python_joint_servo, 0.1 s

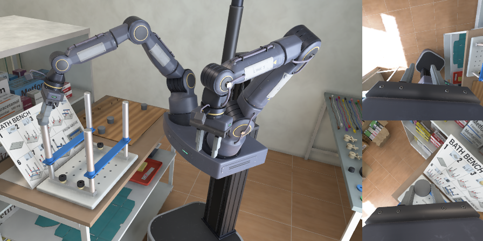R joints -21 48 -30 66 2 49 -1, 669 -201 1058, 36 -1 -93, -1 -100 0, 41. L joints -15 -12 -22 113 -25 77 25, 296 339 1138, 0 0 -100, 43 -90 0, 42. Torso joints 577. Base. Camera 765 898 1618, -48 -74 -47, -86 51 8
right.servo_j([-0.368, 0.832, -0.531, 1.155, 0.039, 0.854, -0.010])
right.gripper.move(0.041)
left.servo_j([-0.259, -0.214, -0.380, 1.975, -0.441, 1.344, 0.431])
left.gripper.move(0.042)
torso.move(0.577)
base.move(0.000, 0.000, 0.000)

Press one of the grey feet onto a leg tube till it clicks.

right.servo_j([-0.351, 0.857, -0.522, 1.169, 0.044, 0.819, -0.015])
right.gripper.move(0.029)
left.servo_j([-0.260, -0.210, -0.379, 1.972, -0.440, 1.345, 0.431])
base.move(0.000, 0.000, 0.001)
